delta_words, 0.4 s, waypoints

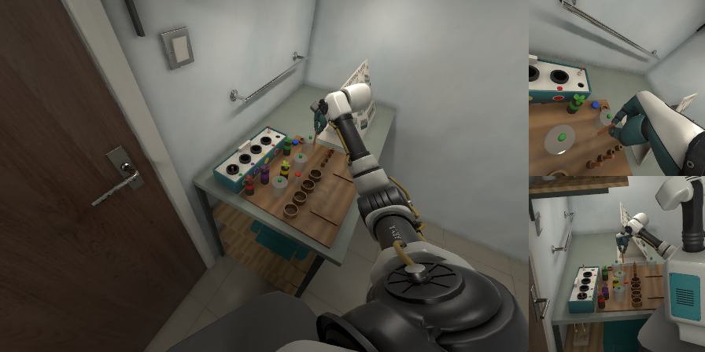R 215 456 657, -2 100 9, -22 -9 97, 0, tips 15 38 125, 16 56 126, 7 44 65, -10 41 58, -22 42 52. Base. Head -28 45. Camera 623, 2 74 67, 100 -2 0

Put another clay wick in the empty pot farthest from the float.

R left 104 near 24 tipaway 0t501508498i501492498m500500500r500501499l501499500 B500499500
